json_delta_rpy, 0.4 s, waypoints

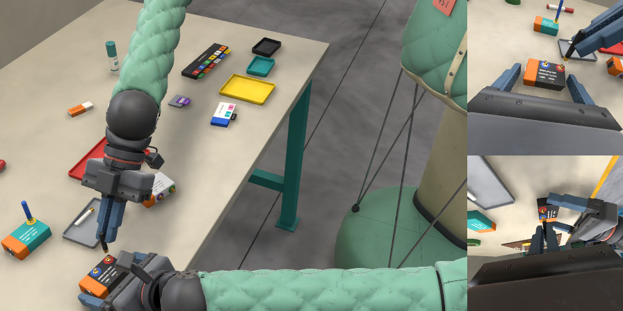R 1009 95 83, 48 40 -78, -64 77 0, 7. L 1031 138 21, 44 -78 -44, -87 -49 0, 92. Camera 1069 692 761, -34 -66 -67, -89 46 0

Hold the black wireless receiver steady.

{"right": {"position": {"x": -0.2, "y": -0.1, "z": -1.6}, "rotation": {"roll": 0.0, "pitch": 0.1, "yaw": 0.0}, "grip": 0.00}, "left": {"position": {"x": 0.5, "y": -1.9, "z": -1.3}, "rotation": {"roll": -0.1, "pitch": 0.0, "yaw": 0.5}, "grip": 0.47}}
